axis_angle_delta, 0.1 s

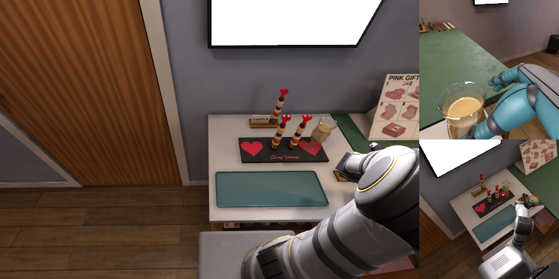R 278 -389 161, 45 -54 -71, -77 -64 0, 80, tips 12 -7 104, 17 86 105, 4 86 105. Base. Head -1 50. Camera 16 157 696, 65 -1 -76, -1 -100 0

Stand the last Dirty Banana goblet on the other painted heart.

position: 1.2 -1.4 -1.8; rotation: -0.78 -0.46 0.43 0.1; gripper: 7.9; thumb: 0.1 0.2 0.0; index: 0.0 0.0 0.0; middle: 0.0 -0.1 0.0
base: 0.0 0.0 0.0
